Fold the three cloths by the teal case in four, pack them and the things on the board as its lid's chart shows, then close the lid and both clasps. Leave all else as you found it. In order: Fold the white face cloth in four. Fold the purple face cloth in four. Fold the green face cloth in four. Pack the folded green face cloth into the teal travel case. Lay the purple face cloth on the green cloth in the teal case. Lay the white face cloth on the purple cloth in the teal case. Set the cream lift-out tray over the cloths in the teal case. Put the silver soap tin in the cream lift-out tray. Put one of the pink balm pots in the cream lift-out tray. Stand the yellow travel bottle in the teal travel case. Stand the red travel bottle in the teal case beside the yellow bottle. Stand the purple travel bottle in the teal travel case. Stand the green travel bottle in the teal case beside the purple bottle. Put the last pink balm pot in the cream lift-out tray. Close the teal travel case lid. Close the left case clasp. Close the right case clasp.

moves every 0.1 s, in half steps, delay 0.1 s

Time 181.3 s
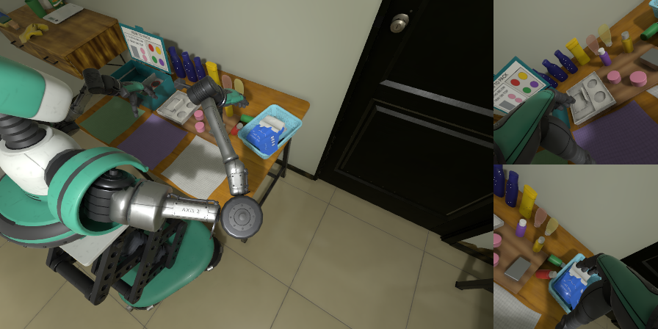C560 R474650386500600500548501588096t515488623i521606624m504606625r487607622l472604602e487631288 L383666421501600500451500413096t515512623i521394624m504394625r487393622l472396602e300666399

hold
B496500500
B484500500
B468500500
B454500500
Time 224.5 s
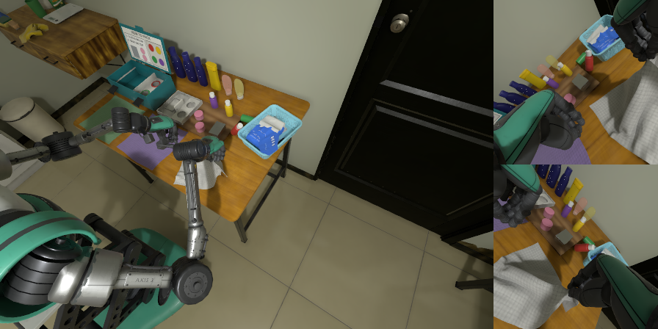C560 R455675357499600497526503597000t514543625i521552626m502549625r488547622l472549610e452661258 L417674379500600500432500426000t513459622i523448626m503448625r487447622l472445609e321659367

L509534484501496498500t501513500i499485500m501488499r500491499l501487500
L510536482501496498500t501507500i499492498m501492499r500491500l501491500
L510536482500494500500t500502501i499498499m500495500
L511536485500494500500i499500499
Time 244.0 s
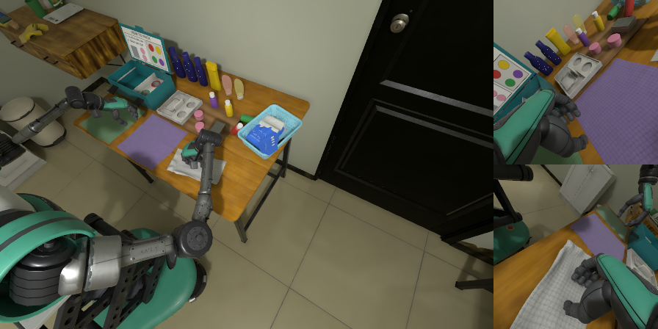C560 R432702368501600499406501533037t515521624i521573625m504573625r488573621l472576609e451658281 L358684418500600500427500432034t515478625i521429625m504429625r488429622l472427609e267657364

R500506500
R498506499
hold
hold
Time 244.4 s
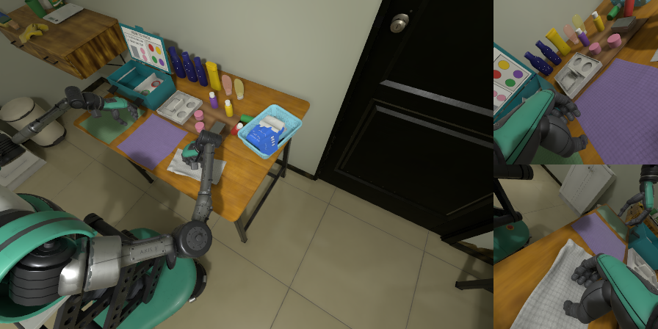C560 R432703368501600499406501533037t515521624i521573625m504573625r488573621l472576609e450658281 L358684418500600501427501432034t515478625i521429625m504429625r488429622l472427609e267657364

hold
R500504500i500501500
R501506498
Rm500501501
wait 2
Rt500504500i500498500m500497500r500496500l500496500
Rt500505500i500496500m500495500r500495500l500494500
hold
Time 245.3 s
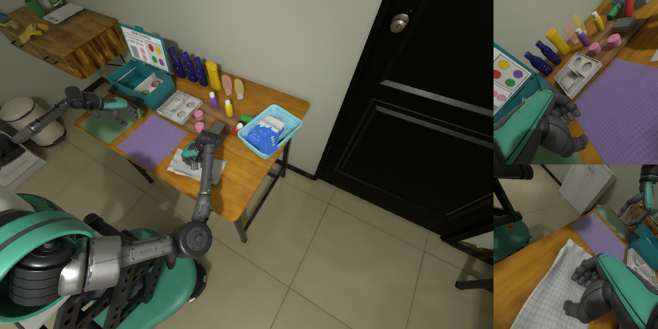C560 R432704368501600500406501533035t515522624i521572625m504572625r488571621l472574609e450658281 L358684418500600501427501432034t515478625i521429625m504429625r488429622l472427609e267657364

Rt500504500i500496500m500495500r500495500l500495500
Rt500504500i500496500m500495500r500495500l500495500
Rt500505500r500495500l500495500
Ri500496500m500495500r500495500l500495500
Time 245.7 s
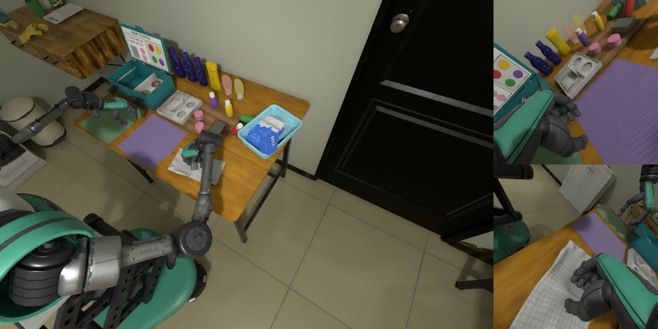C560 R432703368501600500406501533027t515525624i521567625m504566625r488565621l472567609e450658281 L358684418500600501427501432034t515478625i521429625m504429625r488429622l472427609e267657364

Rt501505500i500496500m500495500r500495500l500495500
Rt501506500m500495500r500495500l500495500
Ri500496500m500495500r500495500l501495500
Rt500506500i500496500m500495500r500495500l501495500
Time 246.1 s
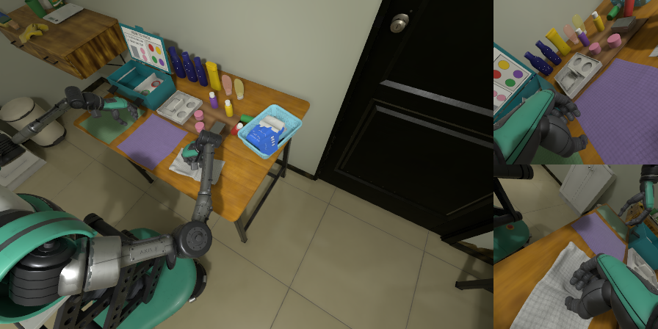C560 R432703368501600500406501533018t515528625i521563625m504560625r488559622l472561609e450658281 L358684418500600501427501432034t515478625i521429625m504429625r488429622l472427609e267657364

Rt500507500m500495500r500495500l500495500
Rt500507500i500496501m500495500r500495500l500495500
Rt500502499i500496500m500495500r500495500l500495500
R498506499i500494500m500495500r500495500l500495500
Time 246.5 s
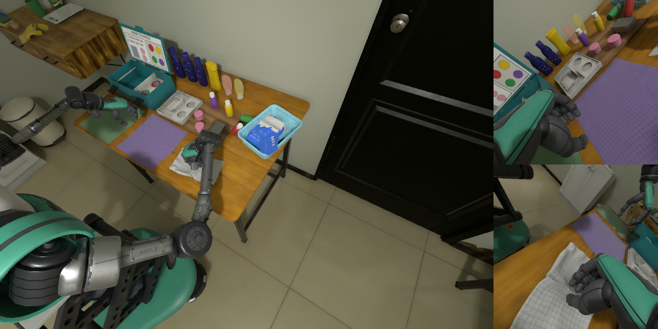C560 R432703368501600500406501533008t514534625i521559626m504555626r488553622l472554609e450658281 L358684418500600501427501432034t515478625i521429625m504429625r488429622l472427609e267657364

Ri500493499m500494499r500495500l500495500
Ri500494500m500494500
Ri500494499
R503506499i500493499
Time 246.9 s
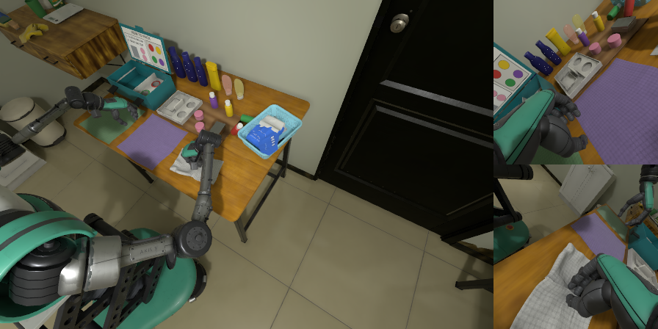C560 R432703368501600500406501533004t515532624i521553626m504549626r488547622l472549609e450658281 L358684418500600501427501432034t515478625i521429625m504429625r488429622l472427609e267657364

Rt501511497i500494497m500497498
Rt502524492i499488495m501494497
R501506498t504536484i498484491m501491494
Rt504537483i498484492m501490495
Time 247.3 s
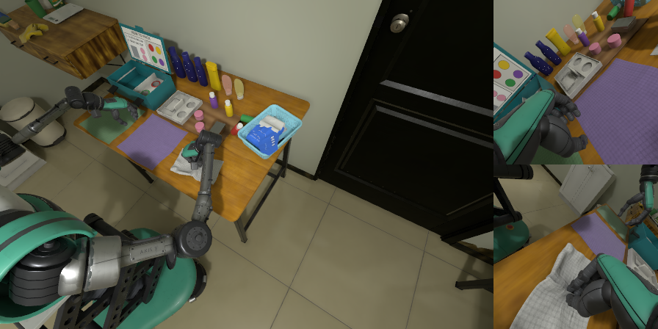C560 R432703368501600500406501533000t515533624i521547624m504547625r488547622l472549609e450658281 L358684418500600501427501432034t515478625i521429625m504429625r488429622l472427609e267657364

Ri498483491
R498508499t504535483
Rm499489494
Rt504535483
